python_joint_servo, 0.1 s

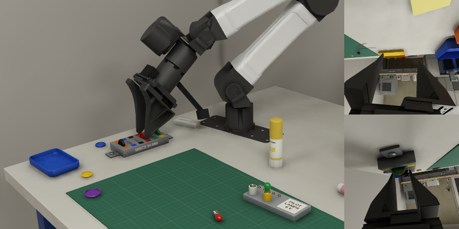R joints -41 -46 164 16 70 -19, 253 -408 831, 74 -18 -65, 23 97 -1, 32. L joints -16 -30 132 42 67 -42, 316 333 925, 62 -22 -75, 49 86 15, 75. Camera 1028 450 1296, -66 -66 -35, -69 72 -5
right.servo_j([-0.718, -0.810, 2.862, 0.288, 1.217, -0.333])
right.gripper.move(0.032)
left.servo_j([-0.278, -0.517, 2.300, 0.740, 1.174, -0.725])
left.gripper.move(0.075)

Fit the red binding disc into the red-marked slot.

pass
